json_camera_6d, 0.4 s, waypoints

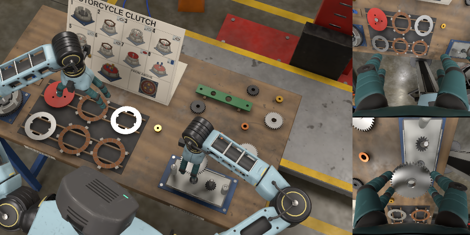R 56 135 1444, -1 43 90, -38 83 -40, 73, tips 19 -44 131, 19 45 131, -19 44 131, -19 -44 131. L -266 -67 1322, -1 44 90, 96 26 -12, 112, tips 19 66 131, 19 -66 131, -19 -66 131, -19 66 131. Base. Camera 1466, 1 -44 -90
{"right": {"position": [0.056, 0.135, 1.444], "rotation": [0.924, 0.351, -0.152, -0.382, 0.833, -0.400], "gripper": 0.073, "thumb": [0.019, -0.044, 0.131], "index": [0.019, 0.045, 0.131], "middle": [-0.019, 0.044, 0.131], "ring": [-0.019, -0.044, 0.131]}, "left": {"position": [-0.266, -0.067, 1.322], "rotation": [0.283, -0.859, 0.427, 0.959, 0.257, -0.118], "gripper": 0.112, "thumb": [0.019, 0.066, 0.131], "index": [0.019, -0.066, 0.131], "middle": [-0.019, -0.066, 0.131], "ring": [-0.019, 0.066, 0.131]}, "base": [0.000, 0.000, 0.000]}

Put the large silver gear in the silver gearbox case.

{"right": {"position": [0.058, 0.165, 1.432], "rotation": [0.924, 0.349, -0.156, -0.382, 0.827, -0.413], "gripper": 0.058, "thumb": [0.018, -0.022, 0.129], "index": [0.020, 0.007, 0.124], "middle": [-0.019, 0.009, 0.125], "ring": [-0.019, -0.009, 0.124]}, "left": {"position": [-0.266, -0.067, 1.322], "rotation": [0.283, -0.860, 0.426, 0.959, 0.257, -0.117], "gripper": 0.112, "thumb": [0.019, 0.066, 0.131], "index": [0.019, -0.066, 0.131], "middle": [-0.019, -0.066, 0.131], "ring": [-0.019, 0.066, 0.131]}, "base": [0.000, 0.000, 0.000]}
